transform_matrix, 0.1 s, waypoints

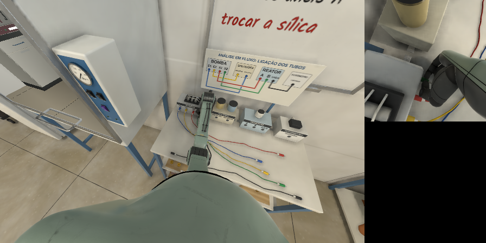R 734 116 36, 30 63 -72, -10 -73 -68, 0, tips 22 42 128, 24 67 131, 8 55 75, -14 52 67. Base. Camera 97 26 756, 58 21 -79, 34 -94 0
matrix: 0.950 -0.104 0.295 0.734 -0.275 -0.729 0.627 0.116 0.150 -0.676 -0.721 0.036; gripper: 0.000; thumb: 0.022 0.042 0.128; index: 0.024 0.067 0.131; middle: 0.008 0.055 0.075; ring: -0.014 0.052 0.067
base: 0.000 0.000 0.000

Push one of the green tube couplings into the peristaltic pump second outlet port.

matrix: 0.952 -0.115 0.284 0.745 -0.275 -0.728 0.628 0.115 0.135 -0.676 -0.724 0.036; thumb: 0.026 0.067 0.112; index: 0.031 0.043 0.114; middle: 0.008 0.055 0.074
base: 0.000 0.000 -0.001
